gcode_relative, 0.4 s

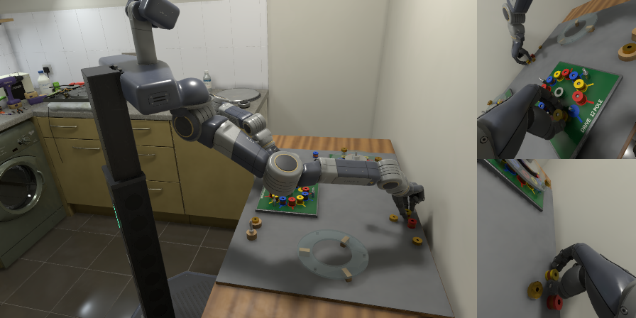R 628 -567 34, 20 -22 -95, 93 36 12, 24, tips 15 28 125, 23 67 126, 6 67 125, -10 40 66, -21 39 60. L 386 -205 49, 0 0 -100, -36 93 0, 17, tips 15 -30 124, 24 -63 126, 5 -62 125, -10 -43 56, -22 -42 51. Base. Camera -249 -1078 707, 42 78 -45, 86 -50 -6

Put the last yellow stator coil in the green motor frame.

T1 G91 G1 X0.0 Y0.5 Z-1.0 A0.2 B0.1 C-1.7 S2.2
T1 M100 (thumb) 1.1 14.3 -4.1
T1 M100 (index) -0.9 -7.0 -2.0
T1 M100 (middle) 0.0 -7.7 -2.1
T1 M100 (ring) 0.0 0.0 -3.1
T1 M100 (little) -0.3 -0.2 -3.0
T2 G91 G1 X5.1 Y2.3 Z22.1 A0.1 B0.1 C1.5 S36.7
T2 M100 (thumb) -0.2 11.9 0.3
T2 M100 (index) 0.2 -14.5 0.3
T2 M100 (middle) 0.2 -13.2 0.3
T2 M100 (ring) 0.1 1.1 2.3
